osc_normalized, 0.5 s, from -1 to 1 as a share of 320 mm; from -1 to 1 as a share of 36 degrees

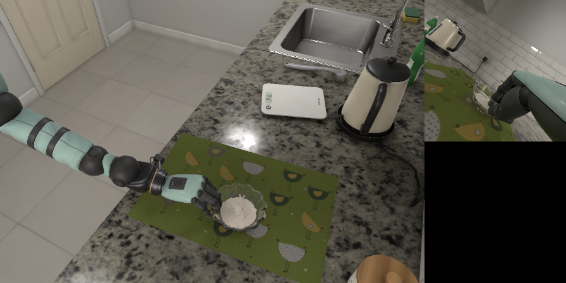R 492 116 46, 62 15 -77, 74 18 64, 0, tips 15 38 124, 21 51 126, 5 53 125, -12 60 122, -29 50 110. Base. Camera 691 -268 738, -32 60 -73, 89 46 -1

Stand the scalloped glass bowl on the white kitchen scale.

[0.000, 0.002, 0.057, -0.018, -0.074, 0.001, 1.00, 0.008, 0.029, -0.020, -0.003, -0.020, -0.013, 0.000, -0.014, -0.005, 0.000, -0.007, -0.004, 0.000, 0.000, 0.000, 0.000, 0.000, 0.000]
